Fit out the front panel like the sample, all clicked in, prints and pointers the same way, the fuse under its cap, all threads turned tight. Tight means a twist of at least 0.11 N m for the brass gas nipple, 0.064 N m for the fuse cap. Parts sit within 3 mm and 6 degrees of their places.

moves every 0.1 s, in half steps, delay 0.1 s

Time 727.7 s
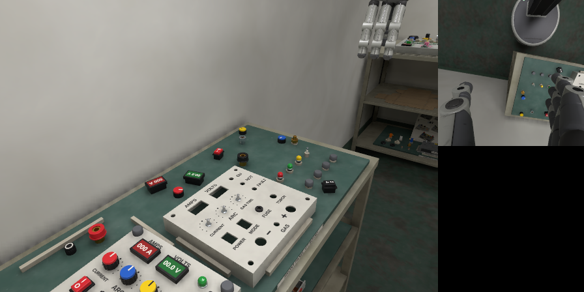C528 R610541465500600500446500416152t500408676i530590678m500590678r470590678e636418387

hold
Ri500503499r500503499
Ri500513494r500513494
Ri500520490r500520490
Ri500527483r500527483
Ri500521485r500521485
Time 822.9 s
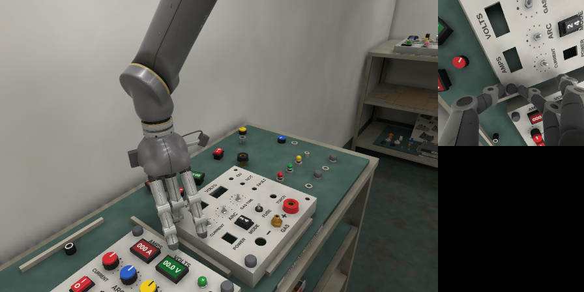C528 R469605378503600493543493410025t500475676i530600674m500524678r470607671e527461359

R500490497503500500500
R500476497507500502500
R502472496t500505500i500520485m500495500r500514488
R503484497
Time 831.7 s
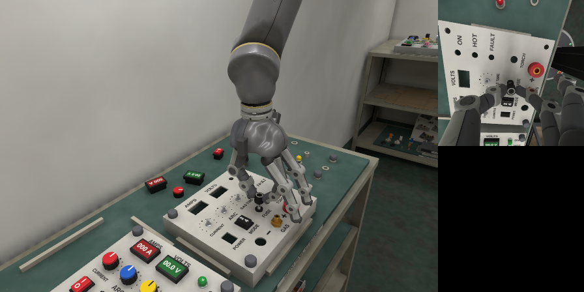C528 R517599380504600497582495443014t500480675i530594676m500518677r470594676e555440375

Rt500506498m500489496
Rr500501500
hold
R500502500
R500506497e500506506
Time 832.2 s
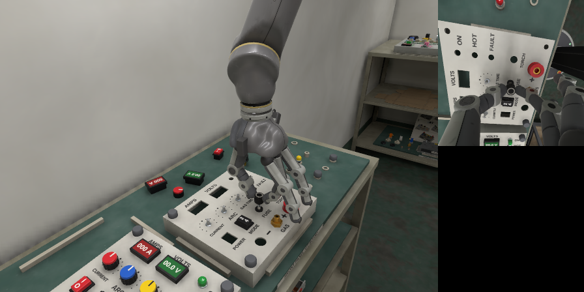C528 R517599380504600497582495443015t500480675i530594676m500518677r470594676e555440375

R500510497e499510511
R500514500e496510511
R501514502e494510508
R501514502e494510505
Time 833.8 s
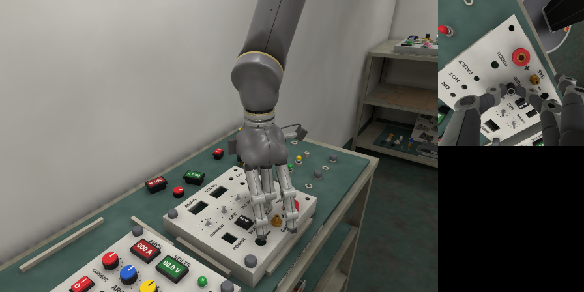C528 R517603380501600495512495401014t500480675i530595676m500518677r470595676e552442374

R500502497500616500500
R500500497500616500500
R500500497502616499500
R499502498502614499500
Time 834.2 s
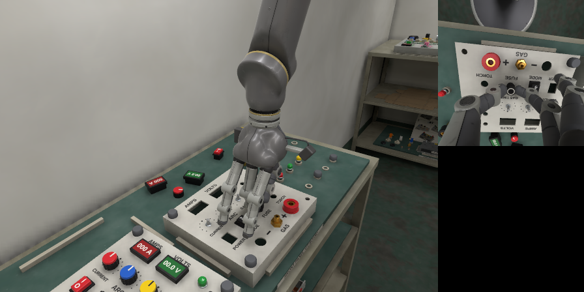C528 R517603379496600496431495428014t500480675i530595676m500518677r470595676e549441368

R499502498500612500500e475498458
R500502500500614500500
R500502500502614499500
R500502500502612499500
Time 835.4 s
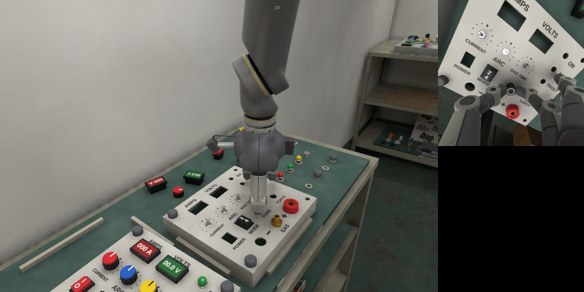C528 R516603379502600504535495594014t500480675i530595676m500517677r470595676e528450326

R503502503502614499500
R503502503500614500500
R501502502500612500500
R501502502502612499500
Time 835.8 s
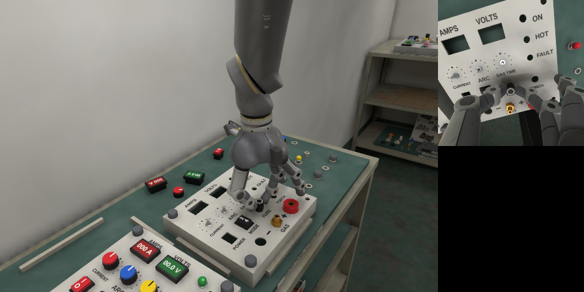C528 R516603380504600502590495543014t500480675i530595676m500517677r470595676e523457317

R503502500500614500500
R503502500500612500500
R503502503500608500500
R503502500500586500500
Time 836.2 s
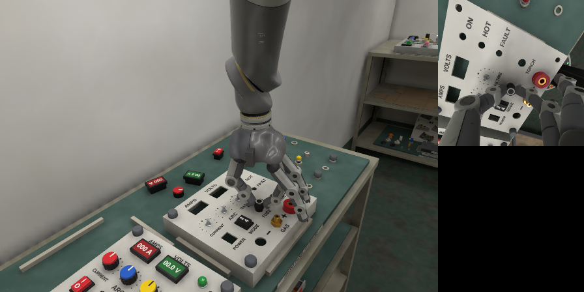C528 R516603380505600498591495459014t500480675i530595676m500517677r470595676e520466309

R503502500500560500500e491526486
R501502502500530500500
R501500502500508500500
R501500502500500500500
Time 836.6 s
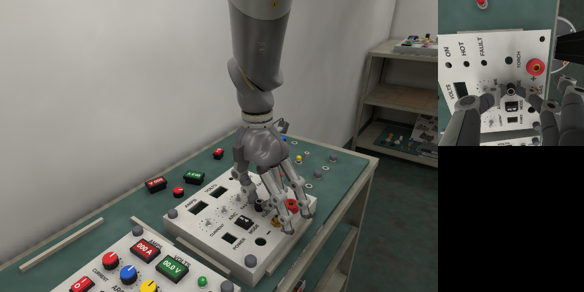C528 R517603380504600497569495428014t500480675i530595676m500517677r470595676e518471306

R501502502t500514494i500499500m500479491
Rt500511495m500483493
Rt500504499i500501500m500493498
Rt500499500i500501500m500501500
Rt500498500m500502500
Rt500497500m500502500
Rt500496500m500503500
hold
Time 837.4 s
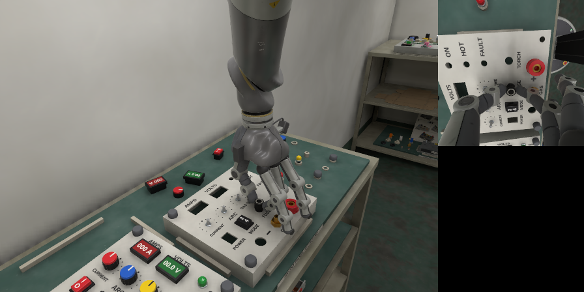C528 R517603380504600496569495428019t500478675i530595676m500520678r470595676e518471306

Ri500505497m500502500r500506497
R500500500500498500500t500498500i500517491m500502500r500516491
R499498498500482500500i500517491r500520489
R496494498500460500500i500516490r500519488
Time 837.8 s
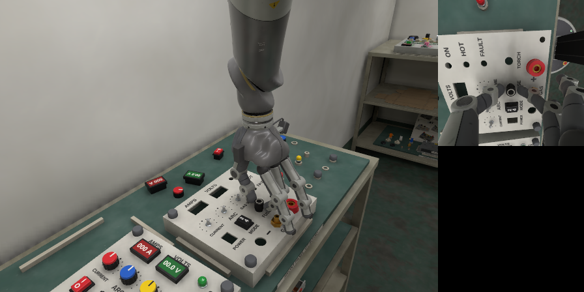C528 R517603380504600497571495430025t500474676i530606671m500523678r470605671e518471306

R499496498500430500500i500513490r500514490
R500498500500402500500i500511491m500501500r500506495
R500500500499390498500r500505496
R500500497499388498500i500504496r500505496
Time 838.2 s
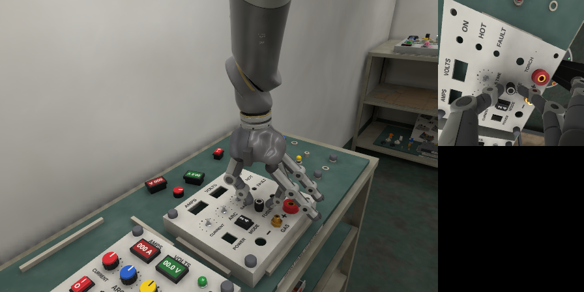C528 R516603380505600499596495472027t500474676i530620661m500524678r470620661e520466309

R500500497500388500500
R502500499500390500500e520460533
R500498500500392500500r500502498
R500498500500392500500
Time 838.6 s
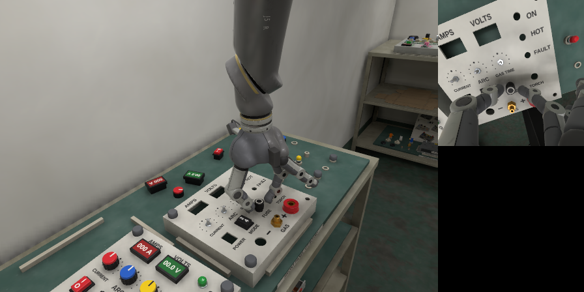C528 R516603379504600504578494563027t500474676i530624657m500525678r470623659e525454319

R502500499500394500500
R503500500497394500500r500503497
R503500500497392500500
R503500500500388500500
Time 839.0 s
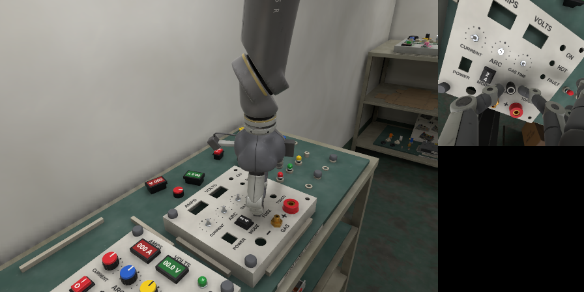C528 R516603379501600505506495600028t500474676i530624657m500525678r470622659e531446333

R502500499500386500500
R500500500500388500500e532482567
R501500502497388500500
R501500502497388500500
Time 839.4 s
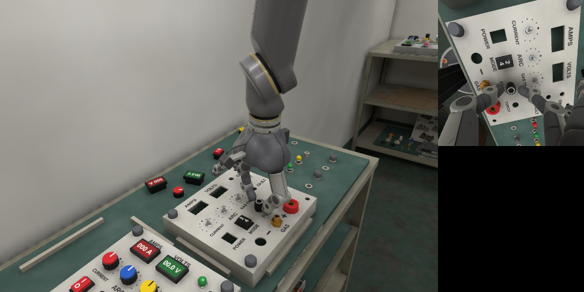C528 R516603379497600505435494576028t500474676i530624657m500525678r470622659e537442345

R500498503500388500500
R501500502500388500500
R501500502498388501500
R500500503497388500500
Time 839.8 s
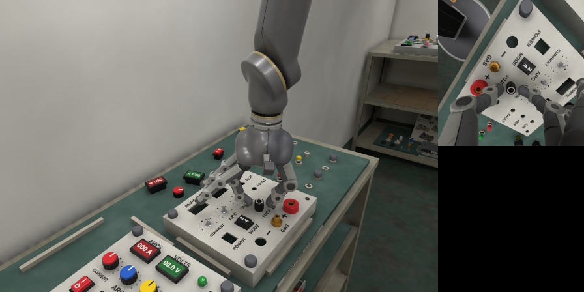C528 R517603379495600501400495499028t500474676i530624657m500525678r470622659e544440358

R500500503500388500500
R500500500500388500500e513504528
R500500500500388500500
R499500498500388500500
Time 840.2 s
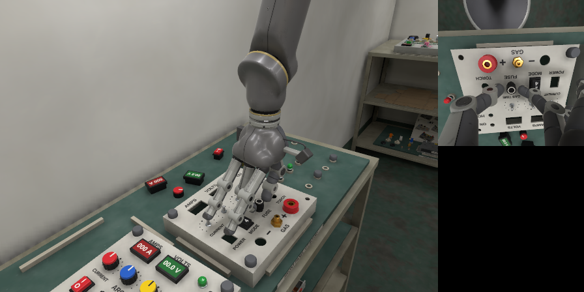C528 R517603380497600496437495423028t500474676i530624657m500525678r470622659e548441366

R500500500500388500500
R500500500500388500500
R498500501500388500500
R497500500500390500500e508508519
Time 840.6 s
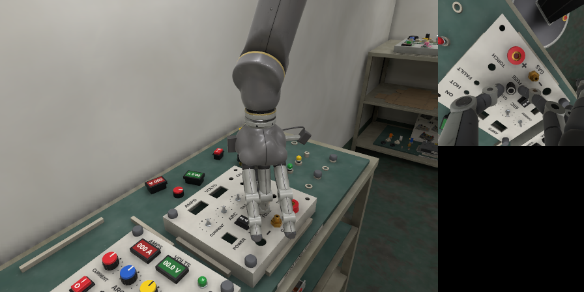C528 R517603379501600495519495402028t500474676i530624657m500525678r470622659e552442373

R499502498500408500500
R499500498500434500500r500502498
R500500500500462500500t500504500m500496500
R500500500500486500500
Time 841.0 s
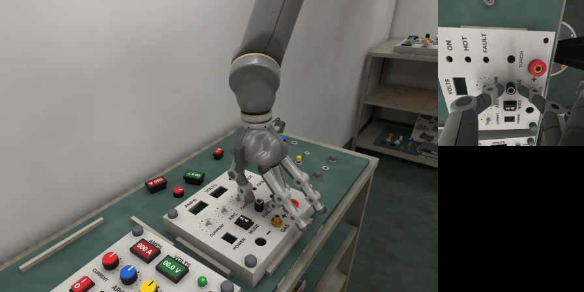C528 R516603380504600497580495440027t500474676i530624657m500524678r470622660e554444377

Rt500504500m500496500r500503497
Rt500504500m500496500
Rt500504500m500496500
Rt500504500m500501500
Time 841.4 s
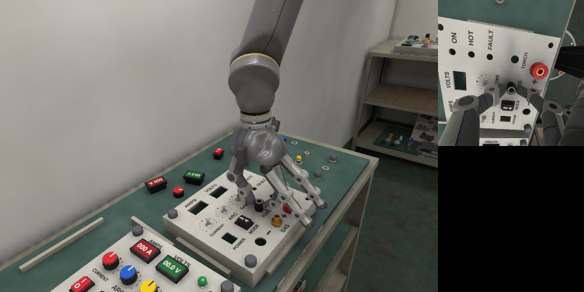C528 R516603379504600497582495443018t500478676i530624657m500520678r470621661e553444377

Rt500503499i500500501m500494498
Rt500511496i500497503m500481493r500500499
Rt500517492i500493506m500470486r500497503
Rt500519491i500493506m500470485r500494505
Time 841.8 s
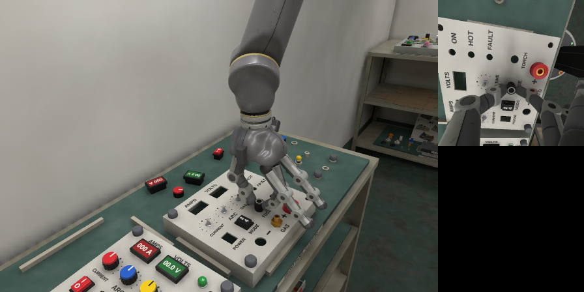C528 R516603379504600497582495442014t500480675i530622660m500518677r470617663e553444377

R501500502500512500500t500520491i500492506m500470485r500494505
R501500502500532500500i500492506m500470486r500493505
R501502502500562500500i500492506
R501502502500592500500i500492505r500496503
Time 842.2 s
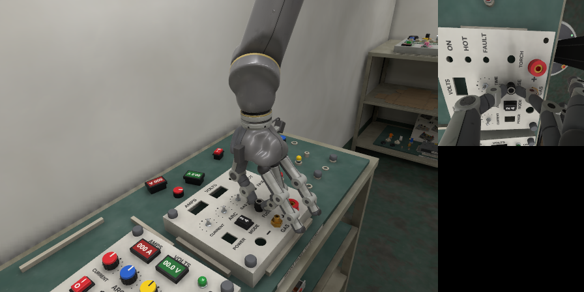C528 R516603379503600496564495423013t500481675i530612667m500518677r470610668e553443376

R501500502500608500500i500492505r500495503
R503500500500612500500i500492505r500497502e484492472
R503502500500612500500i500492505
R503502500500612500500i500493504r500498501
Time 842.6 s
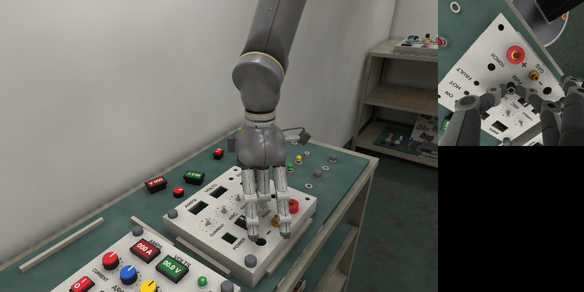C528 R516603380499600495496495400013t500481675i530604672m500518677r470607671e551442372

R503500500499612498500
R503502500499614498500
R502502499502614499500t500519492r500498501
R502500499502612499500
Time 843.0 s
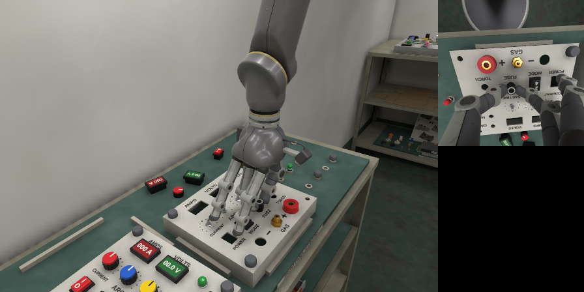C528 R517603380496600497421495440013t500481675i530598675m500518677r470604672e548441367

R502502499500612500500i500499500r500497501
R502502499500612500500e474502454
R502500499500612500500i500499500r500497501
R500502497502614499500i500497501r500495502
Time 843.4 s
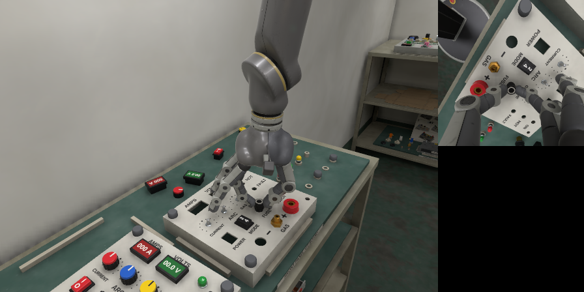C528 R517603379495600501406495532013t500481675i530597675m500518677r470600674e542441355

R500502500502614499500
R500502500500612500500r500495502
R500502500500612500500
R500502500500612500500
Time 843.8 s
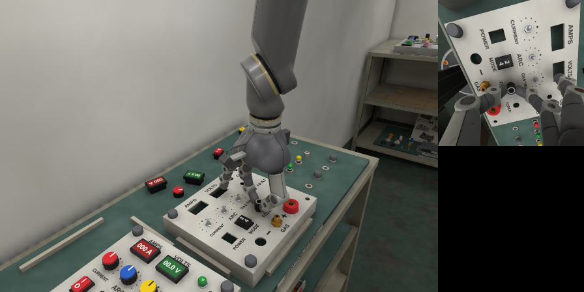C528 R517603379497600504455495589013t500481675i530595676m500518677r470595676e536442344

R498502501502612499500e459536414
R500502503502610499500
R500502503502608499500
R500502503500606500500
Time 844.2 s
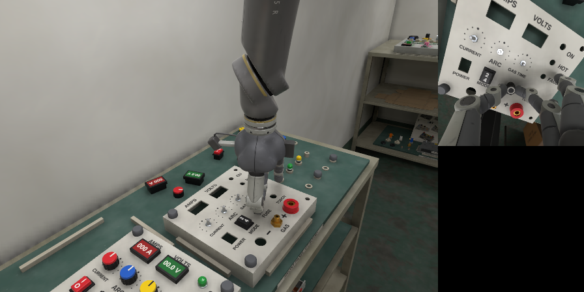C528 R516603379502600505538495592013t500481675i530595676m500517677r470594676e528449327

R500502503500606500500
R500502503500608500500
R501502504502608499500e477548454
R500502503502610499500
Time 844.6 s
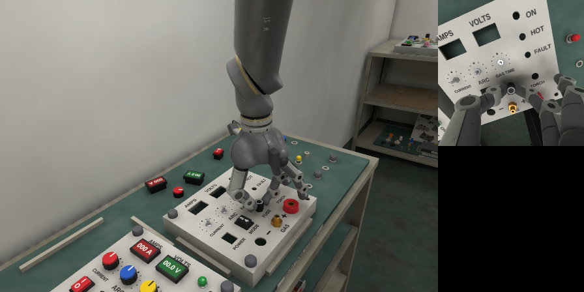C528 R516603379505600502594495534013t500481675i530595676m500517677r470594676e523458316

R503502503500612500500
R503502503500612500500
R503502503500600500500
R503502503500576500500
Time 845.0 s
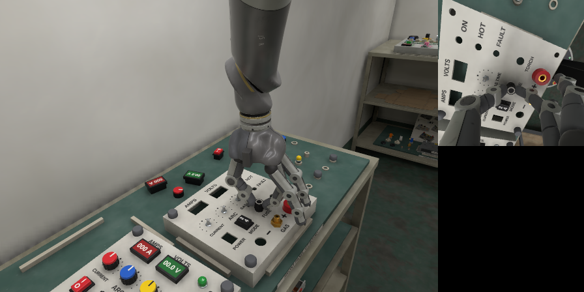C528 R516603379504600498583495445013t500481675i530595676m500518677r470594676e519469307

R503502503499548498500e492522491
R504502505499522498500
hold
hold
